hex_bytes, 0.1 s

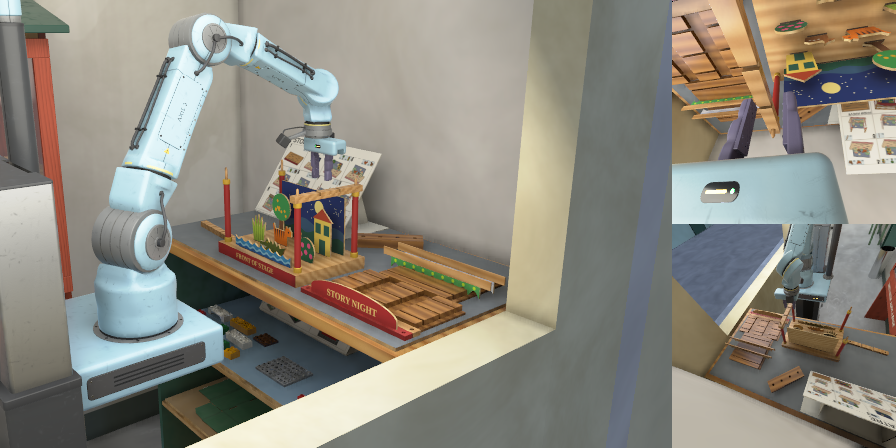R -40 341 1600, 0 100 0, -70 0 71, 32. Camera 603, 0 28 96, 100 -1 0

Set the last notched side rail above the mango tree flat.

7FE9118337FF7FD721867
